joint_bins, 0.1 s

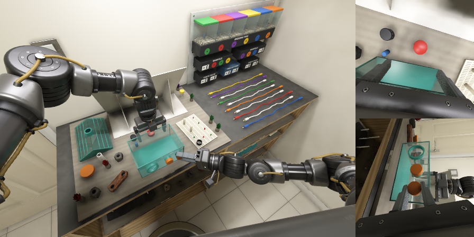R joints 32 49 -85 118 10 -2 119, 414 -67 896, 42 89 -18, -9 24 97, 28. L joints 96 0 -120 79 -62 10 11, 548 44 891, 1 0 -100, 34 -94 0, 110. Torso joints 770. Base. Head -9 49. Camera 127 -12 1463, 65 -10 -75, -15 -99 0

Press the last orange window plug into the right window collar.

130 126 129 126 126 129 130 3 128 128 128 128 128 128 128 255 128 128 128 128 128 128
